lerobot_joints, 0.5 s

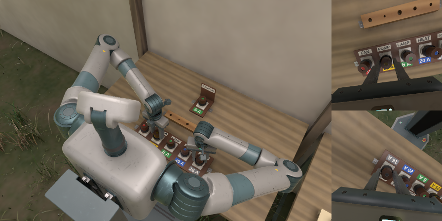R joints 59 36 -87 135 61 -96 74, 380 -129 68, 0 0 -100, -39 92 0, 46. L joints 86 31 -118 134 66 -71 -76, 382 125 69, -1 0 -100, -8 -100 0, 46. Torso joints 827. Base. Camera -150 -356 1292, 45 35 -82, 56 -83 -4
{"right_j1.pos": 59.5, "right_j2.pos": 36.4, "right_j3.pos": -87.3, "right_j4.pos": 135.1, "right_j5.pos": 61.1, "right_j6.pos": -95.9, "right_j7.pos": 73.6, "right_grip.pos": 36, "left_j1.pos": 86.1, "left_j2.pos": 30.7, "left_j3.pos": -118.4, "left_j4.pos": 134.2, "left_j5.pos": 65.5, "left_j6.pos": -71.1, "left_j7.pos": -76.2, "left_grip.pos": 36, "t1.pos": 826.6, "forward.pos": 0.0, "left.pos": 0.0, "turn_left.pos": 0.0}

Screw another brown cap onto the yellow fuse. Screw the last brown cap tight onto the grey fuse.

{"right_j1.pos": 69.1, "right_j2.pos": 35.9, "right_j3.pos": -97.9, "right_j4.pos": 135.2, "right_j5.pos": 63.5, "right_j6.pos": -88.2, "right_j7.pos": 5.5, "right_grip.pos": 36, "left_j1.pos": 77.1, "left_j2.pos": 33.9, "left_j3.pos": -107.0, "left_j4.pos": 134.6, "left_j5.pos": 65.2, "left_j6.pos": -81.0, "left_j7.pos": -8.8, "left_grip.pos": 36, "t1.pos": 822.8, "forward.pos": 0.1, "left.pos": -0.1, "turn_left.pos": 0.0}
